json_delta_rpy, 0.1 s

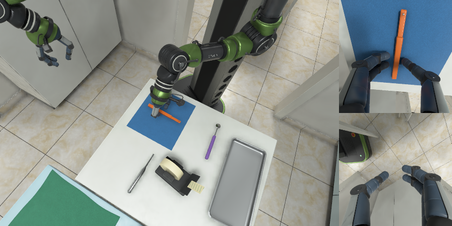R 678 -64 141, 0 0 -100, 100 0 0, 29, tips 0 -23 145, 12 22 146, -12 22 146. L 425 234 20, -2 -1 -100, 85 52 -2, 26, tips 0 22 145, 12 -20 147, -12 -21 147. Base. Camera 603 524 669, -27 -36 -89, -86 50 7

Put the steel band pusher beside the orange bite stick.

{"left": {"position": {"x": 3.0, "y": 3.4, "z": 8.4}, "rotation": {"roll": 0.0, "pitch": 0.0, "yaw": 1.2}, "grip": 0.21}}
